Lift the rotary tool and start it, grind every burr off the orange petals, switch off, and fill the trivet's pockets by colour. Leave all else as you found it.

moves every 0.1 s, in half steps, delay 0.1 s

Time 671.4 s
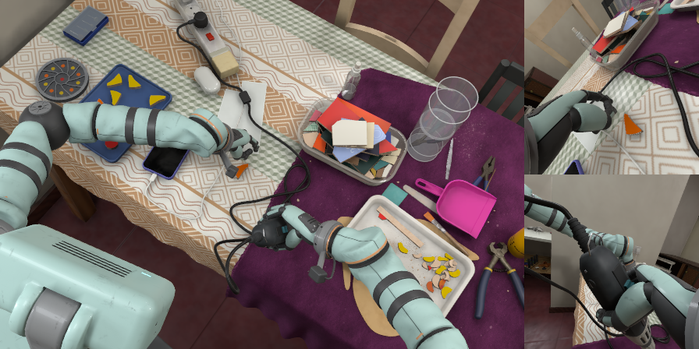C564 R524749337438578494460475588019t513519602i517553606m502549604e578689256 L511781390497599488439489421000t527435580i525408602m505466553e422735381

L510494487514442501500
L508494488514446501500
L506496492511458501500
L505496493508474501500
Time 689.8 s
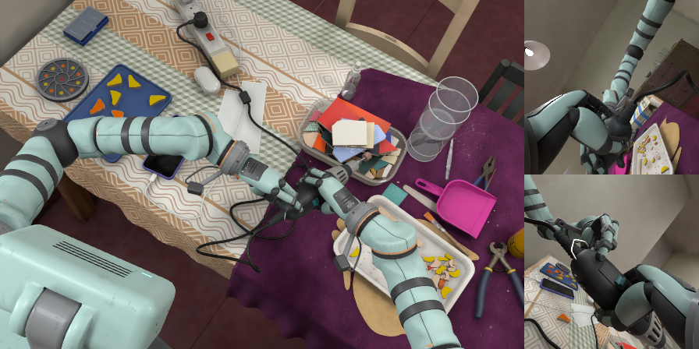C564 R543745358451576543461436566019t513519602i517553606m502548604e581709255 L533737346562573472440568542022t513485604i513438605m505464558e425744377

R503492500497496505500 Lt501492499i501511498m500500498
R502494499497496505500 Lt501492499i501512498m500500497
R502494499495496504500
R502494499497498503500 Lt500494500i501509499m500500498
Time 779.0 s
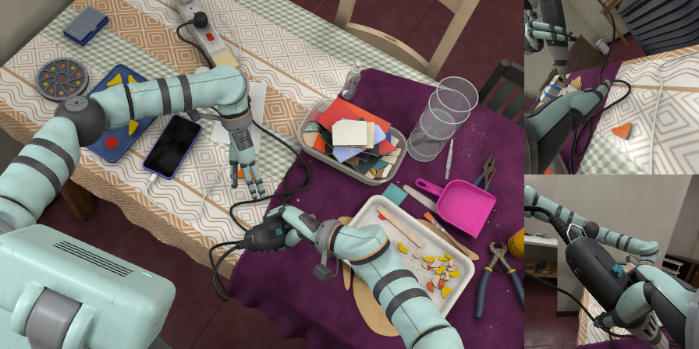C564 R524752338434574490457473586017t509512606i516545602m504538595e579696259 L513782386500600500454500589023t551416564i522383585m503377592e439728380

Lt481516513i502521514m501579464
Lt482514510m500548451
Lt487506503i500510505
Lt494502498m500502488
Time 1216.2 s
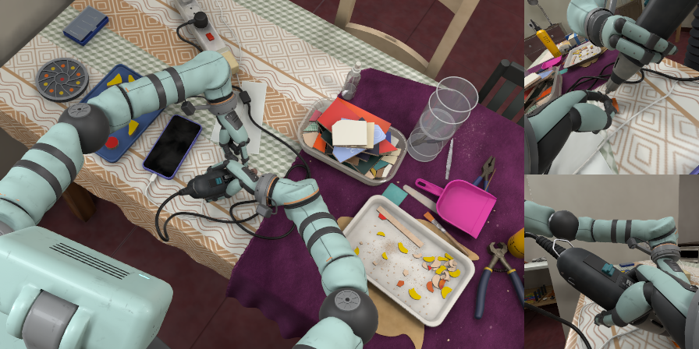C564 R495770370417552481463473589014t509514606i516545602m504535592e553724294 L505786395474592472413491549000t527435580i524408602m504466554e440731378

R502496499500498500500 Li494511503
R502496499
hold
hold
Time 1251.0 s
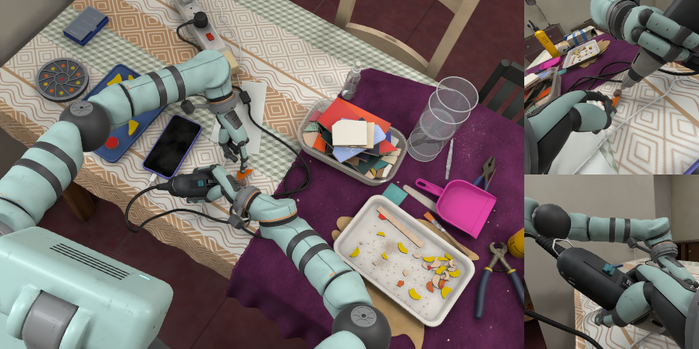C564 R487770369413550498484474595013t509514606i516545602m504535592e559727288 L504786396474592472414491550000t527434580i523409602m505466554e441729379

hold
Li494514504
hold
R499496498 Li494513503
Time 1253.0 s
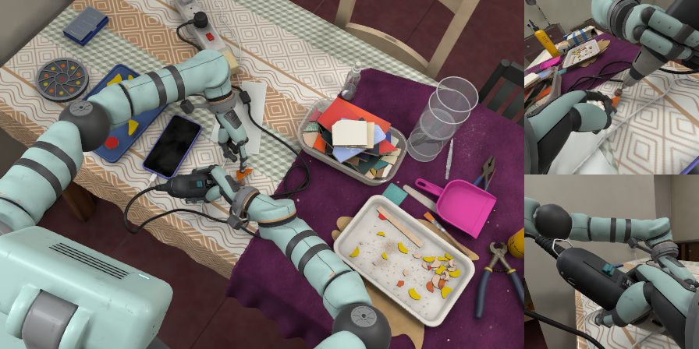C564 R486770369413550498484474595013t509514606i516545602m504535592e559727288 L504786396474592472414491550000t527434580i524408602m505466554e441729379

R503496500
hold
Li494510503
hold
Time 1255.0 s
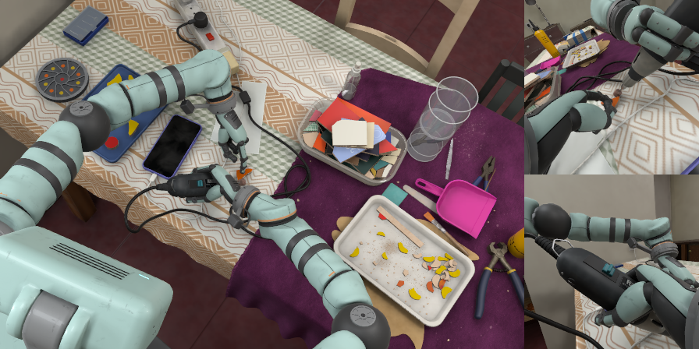C564 R487770369413550498484474595013t509514606i516545602m504535592e558727288 L504786396473592472414490550000t527434580i524408602m505466554e441729379

hold
hold
R500496500
R501494502502502499500
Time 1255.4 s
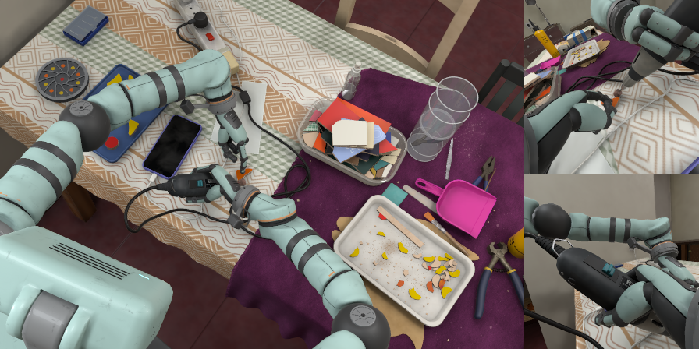C564 R487770369413550498484474595013t509514606i516545602m504535592e558727288 L504786396473592472414490550000t527434580i524408602m505466554e441729379

R500494503
R500496500500500500500
hold
Li493510503
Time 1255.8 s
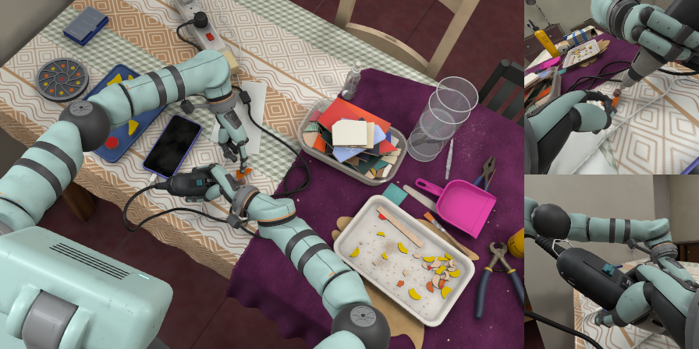C564 R486769369413550499484474595013t509514606i516545602m504535592e558727288 L504786396473592472414490550000t527434580i524408602m505466554e441729379

R501496502
hold
hold
hold
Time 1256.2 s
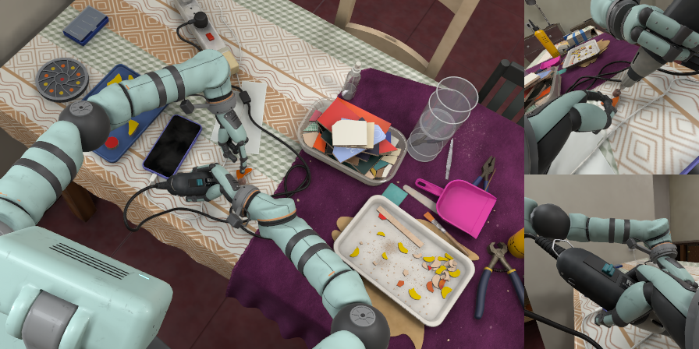C564 R487769370413550499484474595013t509514606i516545602m504535592e558727288 L504786396473592472414490550000t527434580i524408602m505466554e441729379

hold
hold
hold
hold
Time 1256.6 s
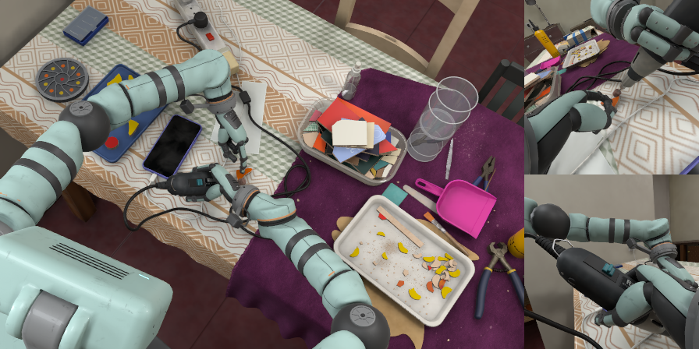C564 R487769370413550499484474595013t509514606i516545602m504535592e558727288 L504786396473592472414490550000t527434580i524408602m505466554e441729379

hold
hold
hold
hold
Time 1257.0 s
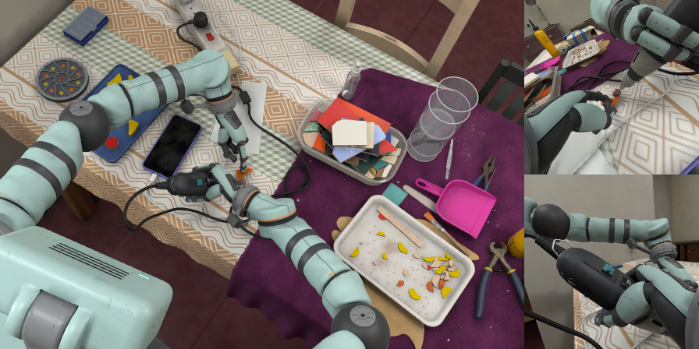C564 R487769370413550499484474595013t509514606i516545602m504535592e558727288 L504786396473592472414490550000t527434580i524407602m505466554e441729379

Li494511504
hold
hold
Li494510503
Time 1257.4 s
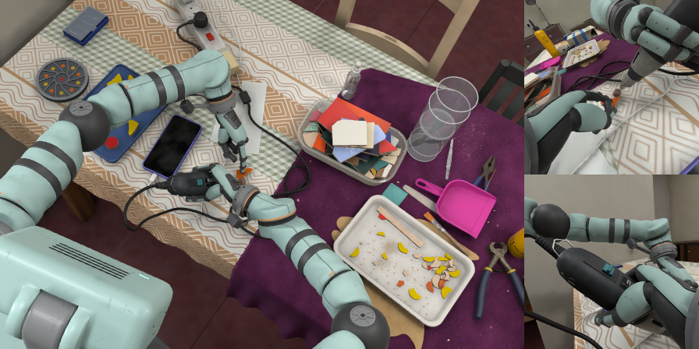C564 R487769370413550499484474595013t509514606i516545602m504535592e558727288 L504786396473592472414490550000t527434580i524407602m505466554e441729379

R501496502
hold
hold
hold
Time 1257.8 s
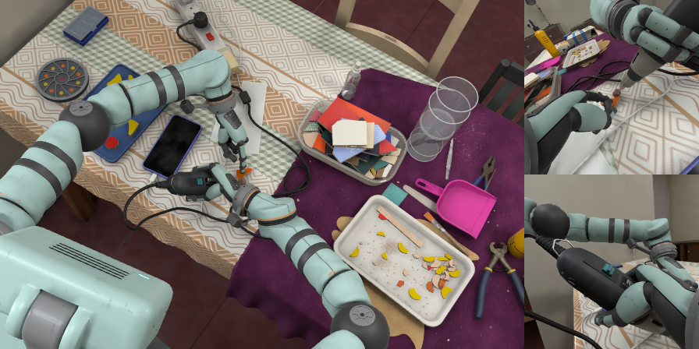C564 R487769370413550499485474595013t509514606i516545602m504535592e558727288 L504786396473592472414490550000t527434580i524407602m505466554e441729379

hold
hold
Li494510502
hold
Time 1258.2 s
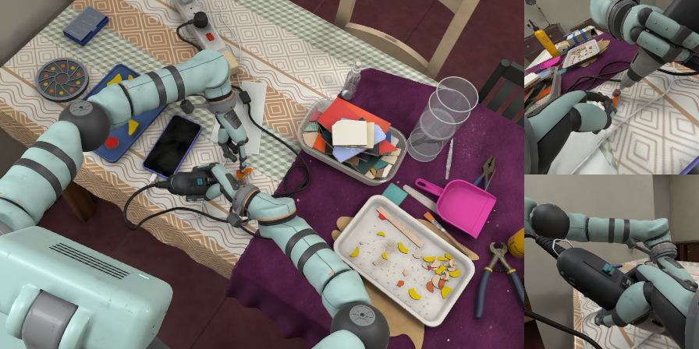C564 R487769370413550499485474595013t509514606i516545602m504535592e558727288 L504786396473592472414490550000t527434580i524407602m505466554e441729379

hold
Li494511503
hold
R503498500 Li494512503
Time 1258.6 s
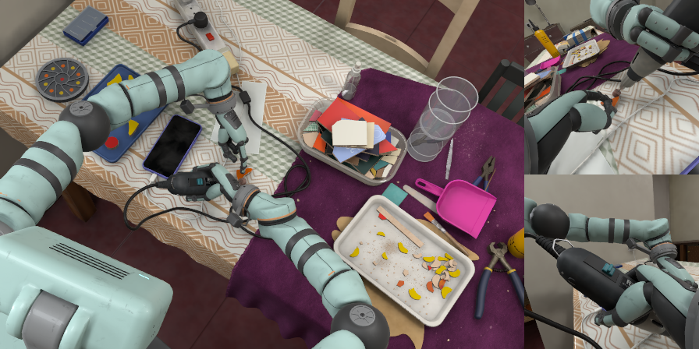C564 R487769370413550499485474595013t509514606i516545602m504535592e558727288 L504786396473592472414490550000t527434580i524407602m505466554e441729379

hold
hold
R500496500
hold
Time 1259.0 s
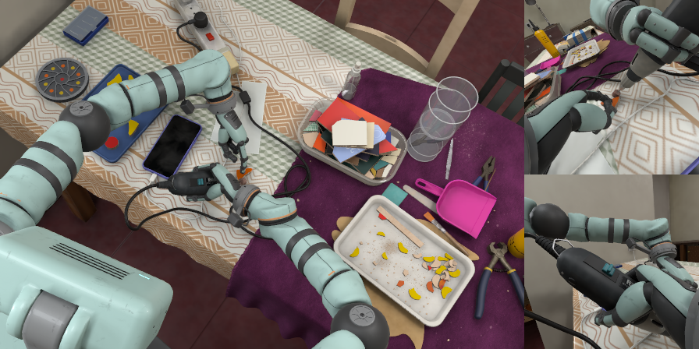C564 R487770370413550499484474595013t509514606i516545602m504535592e558727288 L504786396473592472414490550000t527434580i524408602m505466554e441729379

Li494512503
hold
hold
Li494513504
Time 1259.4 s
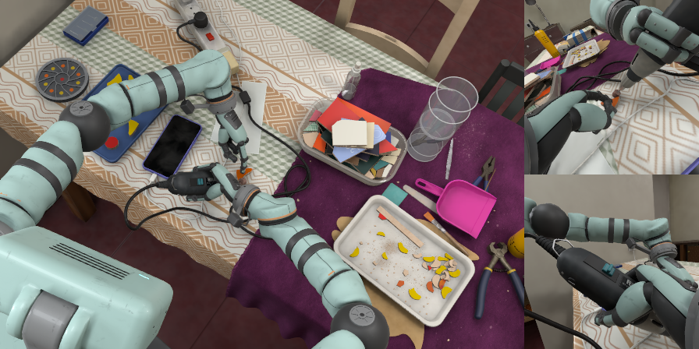C564 R487770370413550499485474595013t509514606i516545602m504535592e558727288 L504786396473592472414490550000t527434580i524408602m505466554e441729379

hold
hold
Li494512503
R503496500500498500500
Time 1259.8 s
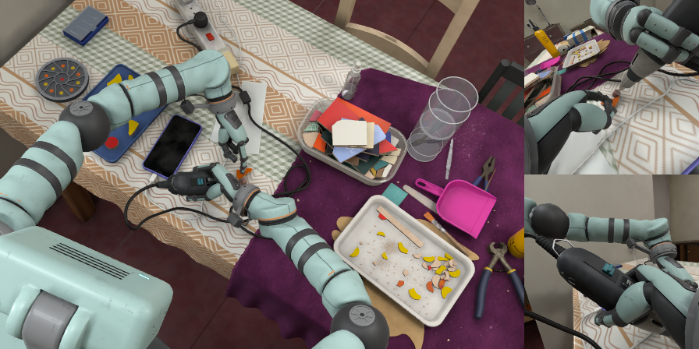C564 R487770370413550499485474595013t509514606i516545602m504535592e558727288 L504786396473592472414490550000t527434580i524408602m505466554e441729379

hold
hold
hold
hold
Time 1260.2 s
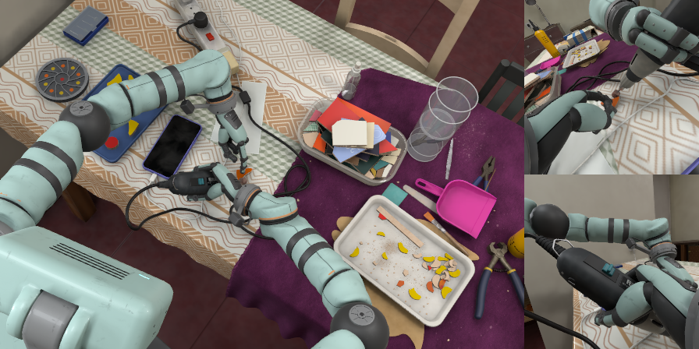C564 R487770370413549499484474595013t509514606i516545602m504535592e558727289 L504786396473592472414490550000t527434580i524408602m505466554e441729379

R500496500
hold
hold
hold
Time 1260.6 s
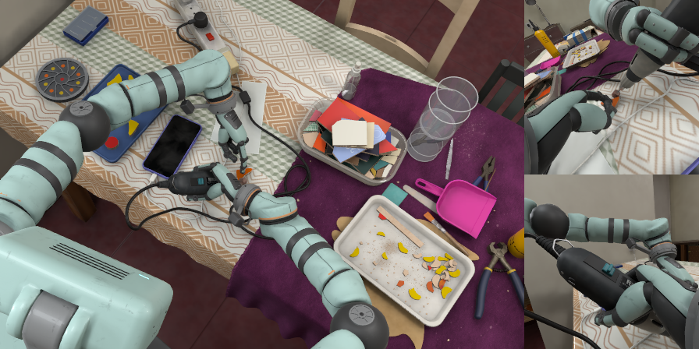C564 R487769370413549499484474595013t509514606i516545602m504535592e558727289 L504786396473592472414490550000t527434580i524408602m505466554e441729379

Li494512504
hold
hold
R501496502 Li494511503
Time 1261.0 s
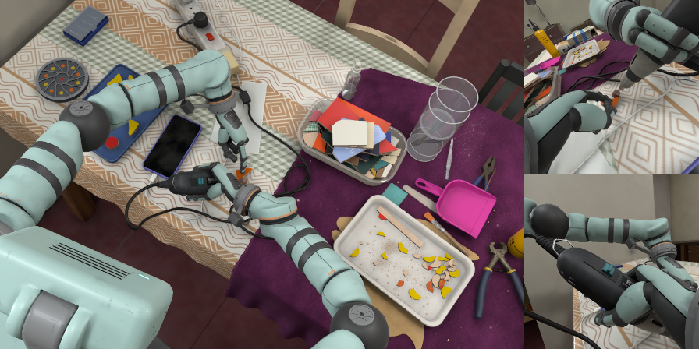C564 R487769370413549499484474595013t509514606i516545602m504535592e558727289 L504786396473592472414490550000t527434580i524408602m505466554e441729379

Li494512503
hold
Li494511503
hold
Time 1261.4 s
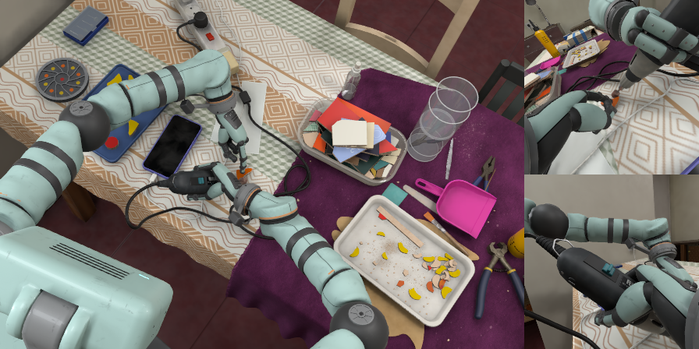C564 R487769370413549499484474595013t509514606i516545602m504535592e558727289 L504786396474592472414491550000t527434580i524408602m505466554e441729379

hold
hold
hold
Li494510502
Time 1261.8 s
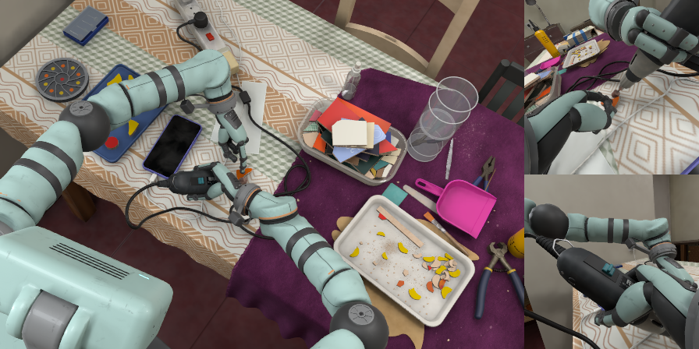C564 R487769370413549499484474595013t509514606i516545602m504535592e558727289 L504786396474592472414491550000t527434580i524408602m505466554e441729379

hold
hold
R503496500 Li494511503
hold
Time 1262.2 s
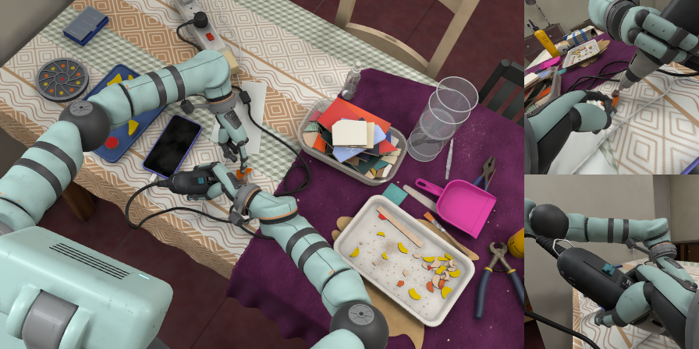C564 R487769370413549499484474595013t509514606i516545602m504535592e558727289 L504786396473592472414490550000t527434580i524408602m505466554e441729379

hold
Li494512503
hold
hold
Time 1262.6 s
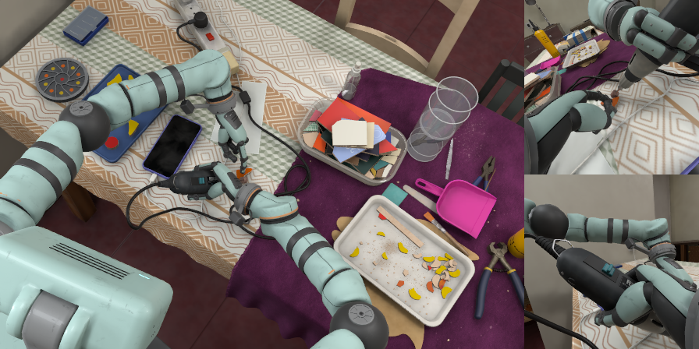C564 R487769370413549499484474595013t509514606i516545602m504535592e558727289 L504786396473592472414490550000t527434580i524408601m505466554e441729379

Li494512504
Li494513504
Li494512504
hold
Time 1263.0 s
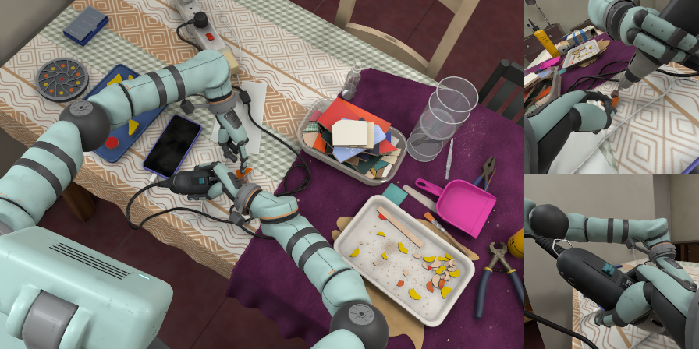C564 R487769370413549499484474595013t509514606i516545602m504535592e558727289 L504786396473592472414490550000t527434580i524408602m505466554e441729379

hold
hold
R501496502
hold
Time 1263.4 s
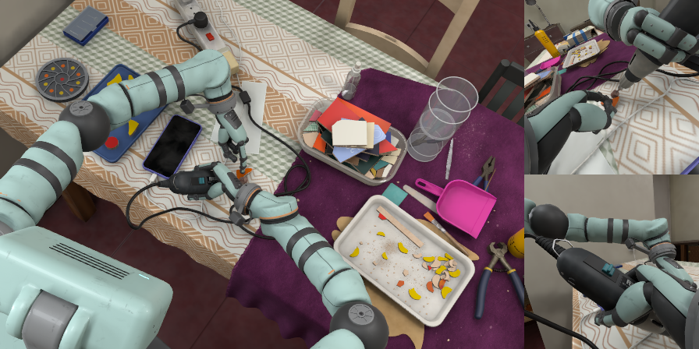C564 R487769370413549499484474595013t509514606i516545602m504535592e558727289 L504786396473592472414490550000t527434580i524408602m505466554e441729379

hold
Li494511503
hold
hold
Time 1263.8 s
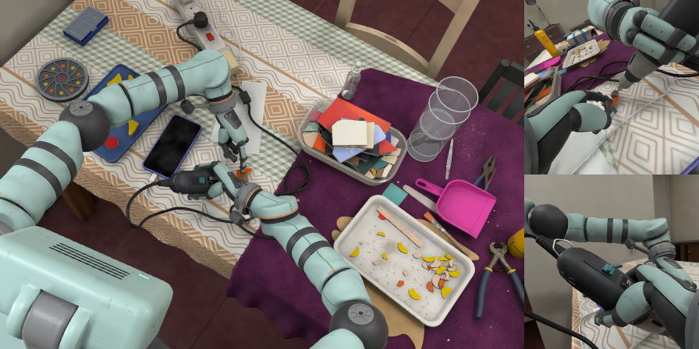C564 R487769371413549499484474595013t509514606i516545602m504535592e558727289 L504786396473592472414490550000t527434580i524408602m505466554e441729379

hold
hold
hold
Li494511502
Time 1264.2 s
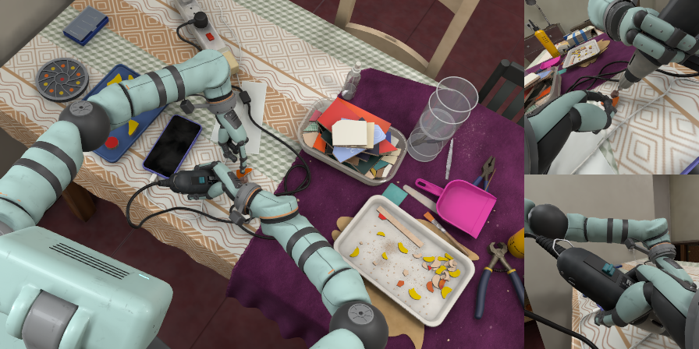C564 R488769371413549499484474595013t509514606i516545602m504535592e558727289 L504786396473592472414490550000t527434580i524408602m505466554e441729379

hold
hold
Li494512503
Li494513503
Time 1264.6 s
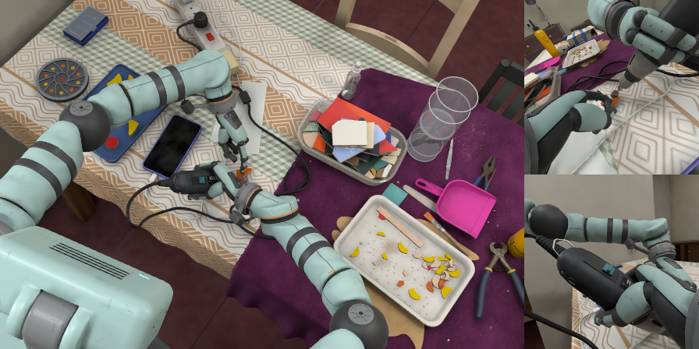C564 R488769371413549499484474595013t509514606i516545602m504535592e558727289 L504786396473592472414490550000t527434580i524408601m505466554e441729379

hold
R503496500
hold
Li494513504
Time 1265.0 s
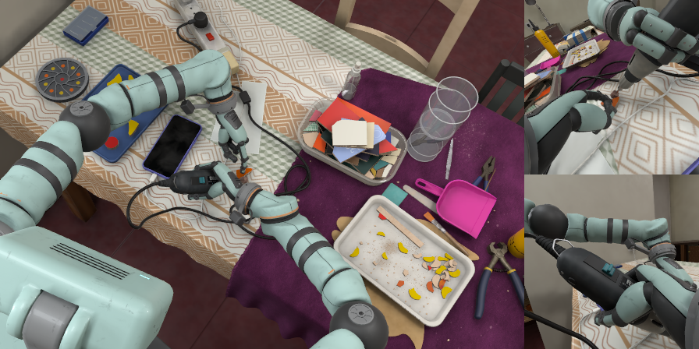C564 R488769371413549499484474595013t509514606i516545602m504535592e558727289 L504786396473592472414490550000t527434580i524408601m505466554e441729379

hold
hold
Li494512504
R500496500 Li494511504
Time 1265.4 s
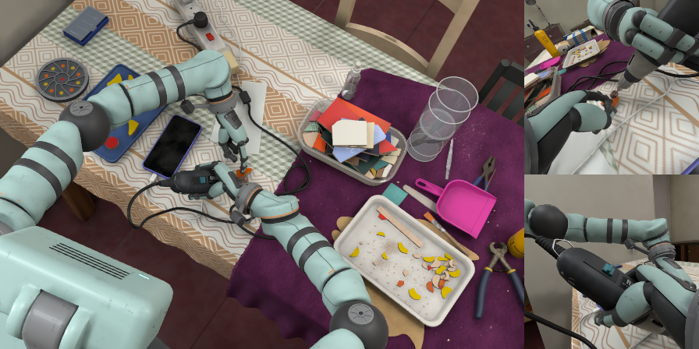C564 R488769371413549499484474595013t509514606i516545602m504535592e558727289 L504786396473592472414490550000t527434580i524408602m505466554e441729379

hold
hold
Li494510503
hold
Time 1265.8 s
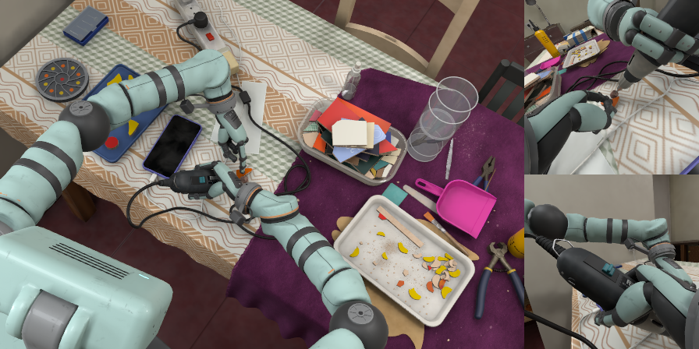C564 R488769371413549499484474595013t509514606i516545602m504535592e558727289 L504786396474592472414491550000t527434580i524408603m505466554e441729379

hold
hold
hold
R501498502
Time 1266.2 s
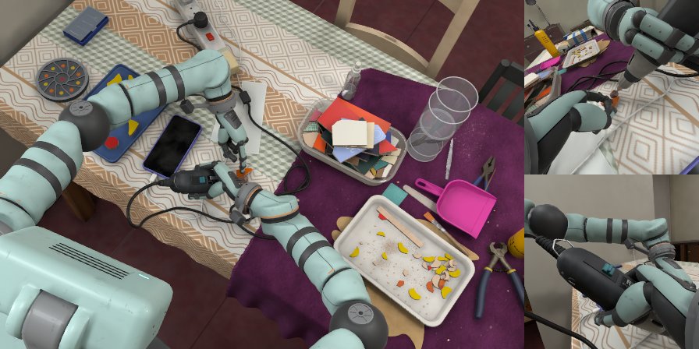C564 R488769371413549499484474595013t509514606i516545602m504535592e558727289 L504786396474592472414491550000t527434580i524408603m505466554e441729379

hold
Li494510502
hold
hold
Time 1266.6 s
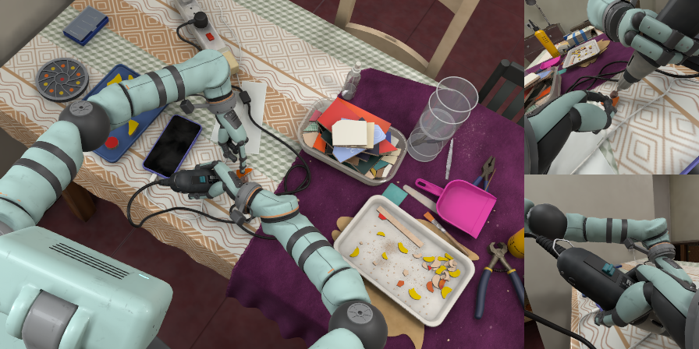C564 R488770371413549499484474595013t509514606i516545602m504535592e557727289 L504786396473592472414491550000t527434580i524408602m505466554e441729379

Li494512502
hold
hold
Li494513503
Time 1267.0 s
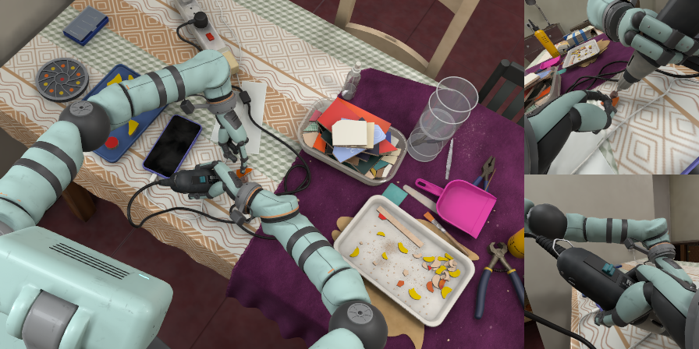C564 R488770371413549499484474595013t509514606i516545602m504535592e557727289 L504786396473592472414490550000t527434580i524408601m505466554e441729379

Li494512503
hold
hold
hold
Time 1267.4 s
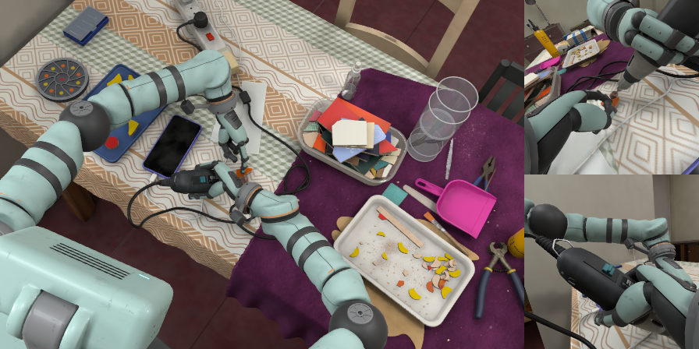C564 R488770371413549499484474595013t509514606i516545602m504535592e557727289 L504786396473592472414490550000t527434580i524408601m505466554e441729379

hold
R501496502 Li494511504
hold
Li494512504
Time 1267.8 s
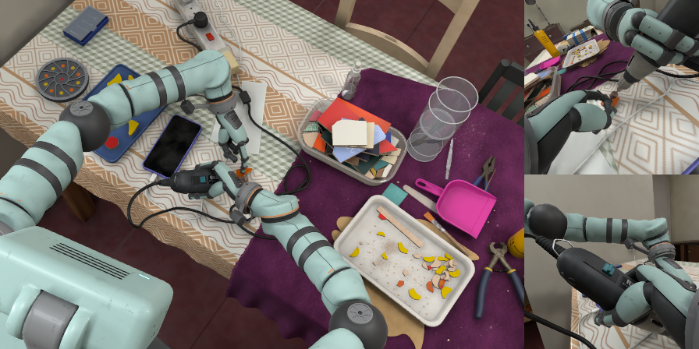C564 R488770371413549499484474595013t509514606i516545602m504535592e557727289 L504786396473592472414490550000t527434580i524408601m505466554e441729379

Li494511504
hold
hold
Li494510503
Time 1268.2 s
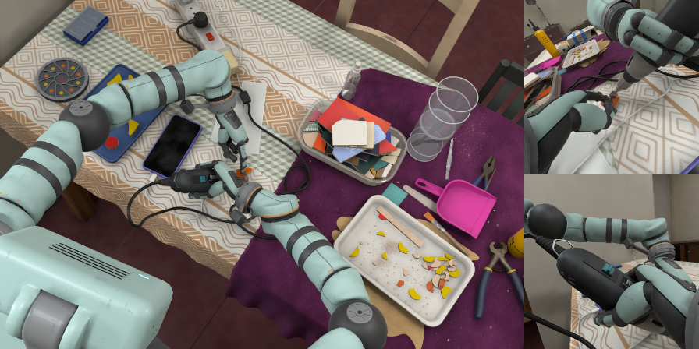C564 R488770371413549499484474595013t509514606i516545602m504535592e557727289 L504786396473592472414490550000t527434580i524408602m505466554e441729379

hold
hold
hold
Li494509503
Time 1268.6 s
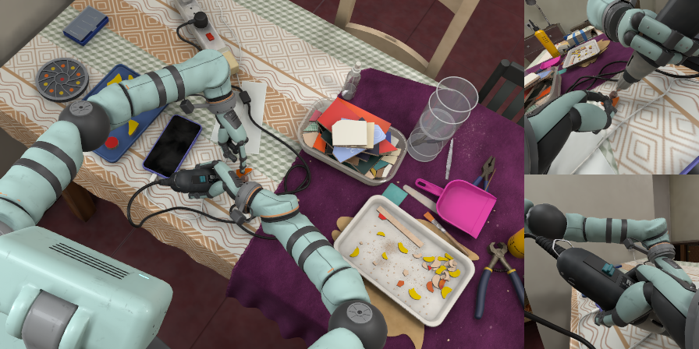C564 R488770371413549499484474595013t509514606i516545602m504535592e557727289 L504786396474592472414490550000t527434580i524408602m505466554e441729379

hold
hold
R500496500500502500500
Li494510502
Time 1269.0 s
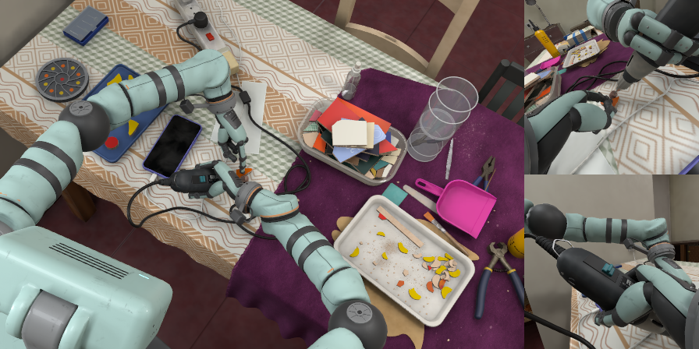C564 R488770371413549499484474595013t509514606i516545602m504535592e557727289 L504786396473592472414490550000t527434580i524407602m505466554e441729379

R501496502
R501496502 Li494509502
Li494511502
R500496500502500499500
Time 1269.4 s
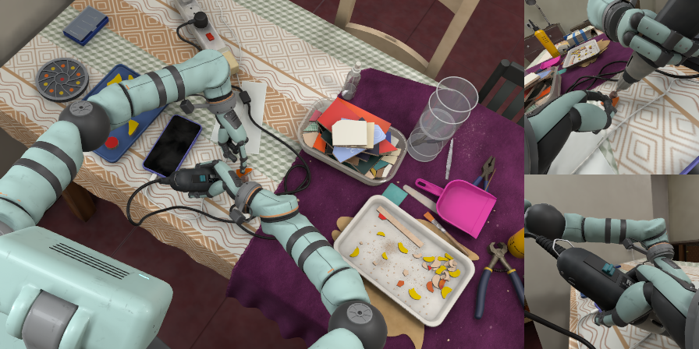C564 R488770372413549500485474595013t509514606i516545602m504535592e557727289 L504786396473592472414490550000t527434580i524408602m505466554e441729379

hold
Li494510503
hold
hold
